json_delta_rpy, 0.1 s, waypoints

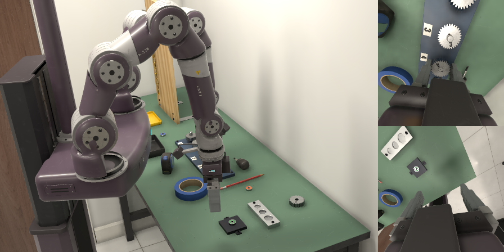R 331 -114 177, 0 0 -100, 0 -100 0, 94. L 317 355 51, 0 0 -100, 89 46 0, 47. Base. Camera 374 -1259 933, -7 90 -43, 99 3 -10

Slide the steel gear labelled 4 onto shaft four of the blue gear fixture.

{"right": {"position": {"x": -0.3, "y": -0.4, "z": 0.0}, "rotation": {"roll": 0.0, "pitch": -0.1, "yaw": 0.0}}, "left": {"position": {"x": -0.9, "y": -0.1, "z": -11.3}, "rotation": {"roll": -0.1, "pitch": 0.1, "yaw": -0.7}, "grip": 0.30}, "base": {"forward": 0.0, "left": 0.3, "turn_left": 0.0}}
